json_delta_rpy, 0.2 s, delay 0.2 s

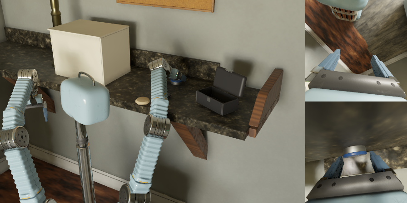R 491 -534 1073, 59 -61 -53, 72 70 0, 80. L 425 202 959, 0 0 -100, 0 100 0, 94. Camera -1186 21 1775, 87 -22 -43, -25 -97 -1

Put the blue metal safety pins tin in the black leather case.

{"right": {"position": {"x": 0.2, "y": -0.2, "z": 0.1}, "rotation": {"roll": -0.1, "pitch": -0.3, "yaw": 0.0}, "grip": 0.53}}
